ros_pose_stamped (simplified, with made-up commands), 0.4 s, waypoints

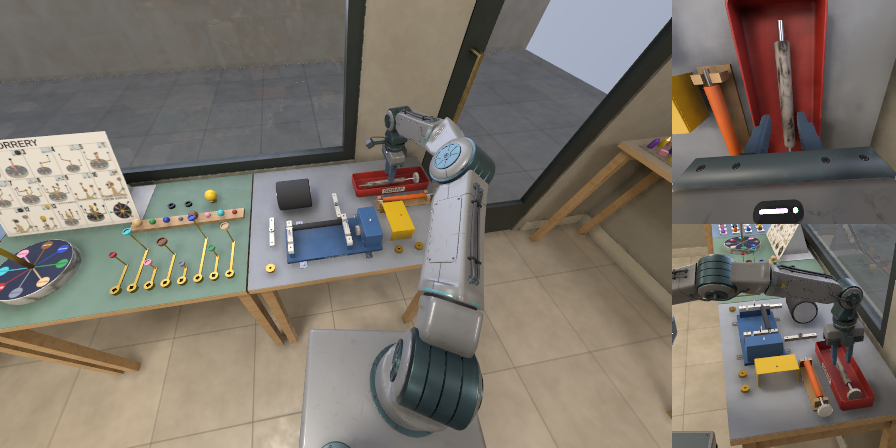R 746 -35 62, 1 -4 -100, 98 19 0, 34. Base. Camera 0 153 694, 62 1 -79, 2 -100 0
pose: {position: {x: 0.7457, y: -0.0346, z: 0.0620}, orientation: {x: 0.637, y: 0.771, z: -0.013, w: 0.014}}
gripper: {position: 0.0340}
base: {forward: 0.0000, left: 0.0000, turn_left: 0.000}

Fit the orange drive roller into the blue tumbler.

pose: {position: {x: 0.6772, y: -0.0745, z: 0.0739}, orientation: {x: 0.637, y: 0.771, z: -0.003, w: 0.001}}
base: {forward: -0.0002, left: 0.0000, turn_left: 0.000}
